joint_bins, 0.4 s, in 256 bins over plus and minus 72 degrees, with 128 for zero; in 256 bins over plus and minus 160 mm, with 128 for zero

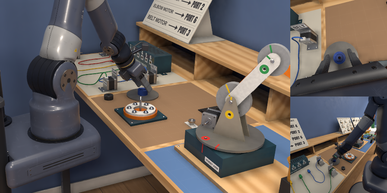R joints -19 27 121 -97 13 -64, 465 84 38, 59 -4 -81, -7 -100 0, 54. Torso joints 425. Camera -447 -1011 573, 60 71 -38, 77 -63 3

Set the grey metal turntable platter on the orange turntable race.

128 132 129 108 129 148 125 128
